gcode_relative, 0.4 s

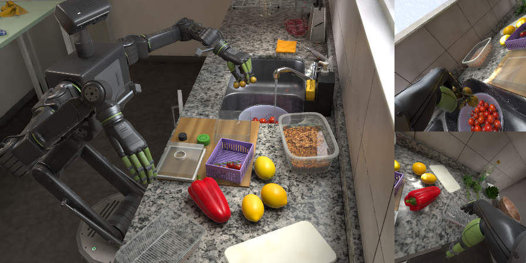R 463 -416 186, 0 0 -100, 91 -42 0, 96, tips 15 -12 123, 21 106 124, 4 106 125, -13 107 122, -28 104 102. L 558 222 118, 39 -13 -91, -86 29 -41, 5, tips 15 -31 124, 16 -58 126, 7 -45 65, -10 -42 58, -22 -41 53. Base. Camera 969 -1084 859, -36 74 -58, 92 38 -8

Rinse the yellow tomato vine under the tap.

T2 G91 G1 X44.8 Y30.9 Z-48.5 A-5.4 B-15.8 C11.9 S0.0
